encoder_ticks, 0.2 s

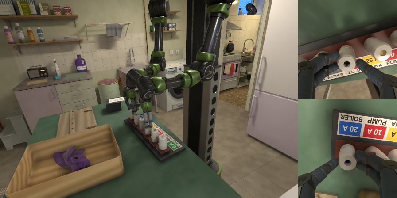R joints -27 6 90 -38 -109 -76, 462 -100 100, -1 0 -100, -7 100 0, 30, tips 0 -25 145, 12 22 146, -12 23 146. L joints -7 10 84 39 -107 75, 491 102 99, 0 0 -100, -50 -87 1, 31, tips 0 25 145, 12 -23 146, -12 -23 146. Torso joints 817. Base. Camera 902 685 529, -55 -74 -38, -78 62 -7
1742,2115,3067,1610,811,1187,30,0,-25,145,12,22,146,-12,23,146,1964,2164,3003,2489,825,2902,31,0,25,145,12,-23,146,-12,-23,146,817,0,0,2048

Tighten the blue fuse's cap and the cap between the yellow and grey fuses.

1733,2064,3132,1596,978,958,35,0,-26,145,12,24,146,-12,25,146,1971,2111,3075,2502,987,3134,35,0,26,145,12,-25,146,-12,-25,146,817,0,0,2048
